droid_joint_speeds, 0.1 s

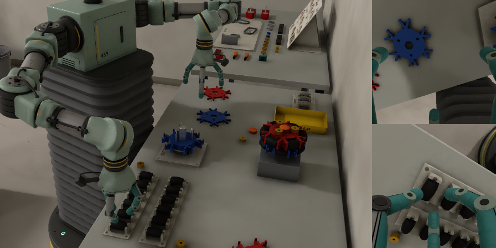R joints 85 58 -94 77 -120 97 61, 532 -451 881, 0 0 -100, -33 95 0, 37, tips 0 -27 146, 23 13 147, -23 13 147. L joints 93 42 -86 126 -123 114 -15, 396 164 984, 1 0 -100, 48 -88 1, 139, tips 0 78 147, 67 -39 146, -67 -39 147. Torso joints 363. Base. Camera 1157 -1076 1651, -48 72 -50, 82 57 2

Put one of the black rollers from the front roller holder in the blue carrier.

[0.00, 0.00, 0.00, -0.01, 0.00, 0.00, -0.01, 0.74, 0.000, 0.000, 0.000, 0.000, 0.000, 0.000, 0.000, 0.000, 0.000, 0.15, 0.66, -0.06, 0.16, 0.07, 0.06, -0.39, 0.02, 0.000, 0.000, 0.000, 0.000, 0.000, 0.000, 0.000, 0.000, 0.000, 0.000, 0.000, 0.000, 0.00]
